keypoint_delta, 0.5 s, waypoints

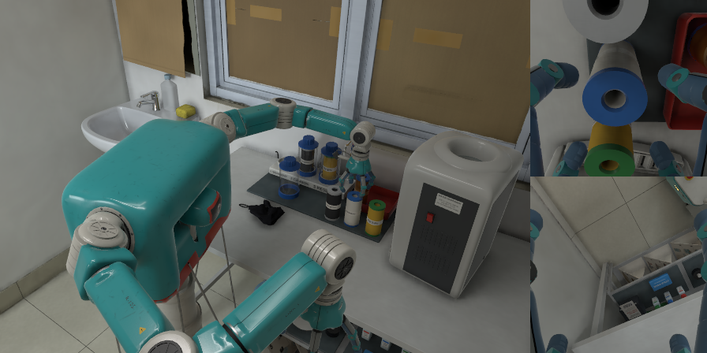R 102 699 513, 0 100 0, 33 0 95, 126, tips 0 -73 123, 72 0 123, 0 72 123, -72 0 123. L 322 857 1252, 1 100 -1, -20 1 98, 77, tips 0 45 123, 45 0 123, 0 -45 123, -45 0 123. Base. Camera 1020, 0 54 84, 100 0 0

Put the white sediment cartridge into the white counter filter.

R500500500 L501550497502499491499499510t500496500i495500500m500505501r505500501 B500500500
